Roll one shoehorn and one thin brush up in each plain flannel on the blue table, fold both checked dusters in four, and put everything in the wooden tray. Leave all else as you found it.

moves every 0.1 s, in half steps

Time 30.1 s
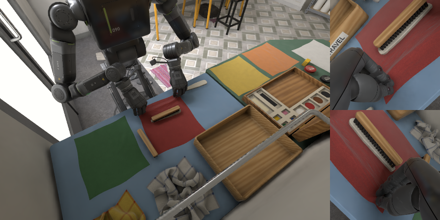C555 R468661365502600498572497431000t515537625i521548625m504548626r488547622l472549610e376643381 L510661389501600497472503596000t514461626i521452625m504453625r488453621l472451610e536642480

hold
hold
L501504496
R501504496
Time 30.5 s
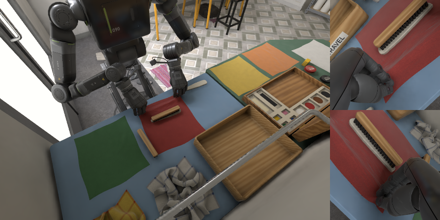C555 R468661365502600498572497431000t515537625i521548625m504548626r488547622l472549610e376643381 L510661389501600497472503596000t514459625i521451625m503454625r488453621l472451610e536642480

L501504496
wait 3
L501504496
R501504496
hold
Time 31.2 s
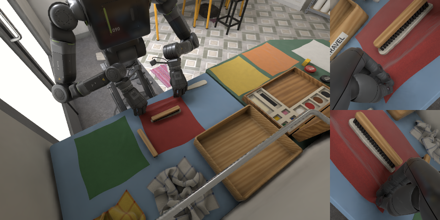C555 R469661365502600498572497431000t515537625i521548625m504548626r488547622l472549610e377643381 L510661389501600497472503596000t514458625i521451625m503454625r488453621l472451610e536642479

L503504497
hold
L503502497
L501502496
R501502496
hold
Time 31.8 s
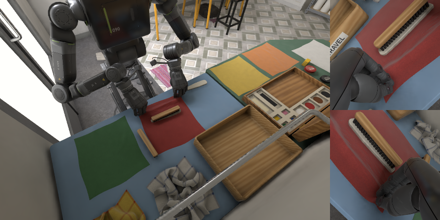C555 R469661364502600498572497431000t515537625i521548625m504548626r488547622l472549610e377643381 L511661388501600497472503596000t514458625i521450625m503454625r488453621l472451610e536642479

hold
hold
R501498498t502519493i499491496m501495497 L501498496t502482493i499510496m501504498
R501494498t503524490i499488494m501493496 L501494496502500501500t503477490i498513494m501505497
R501488496502500501500t503525490 L503486497
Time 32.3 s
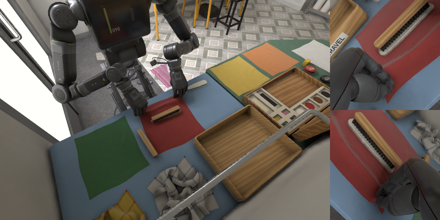C555 R469661364502600498572498431000t515538625i520549625m504547626r488547622l472549610e377643381 L511661388501600497472503596000t514457625i522450625m504454625r488453621l472451610e536642478

R501482496 L503482497502500501500i498514494
R503480499501500503500 L501482498
R503484499i499490496 L499482497502500501500
R501488498 L501486498
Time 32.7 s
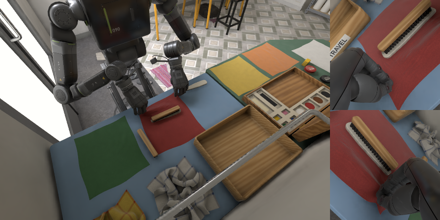C555 R469658364501600499572499431000t514540624i520546624m504548626r488547622l472549610e380643379 L511658388500600499472501596000t513456624i520449626m503454625r488453621l472451610e537642476

R501490498502500501500 L501490498502500501500t502501500i501501499m501496500r500496500l501497500
R500494500
Ri500489495 Lt501500500
Lt501495499i500504499m500499500
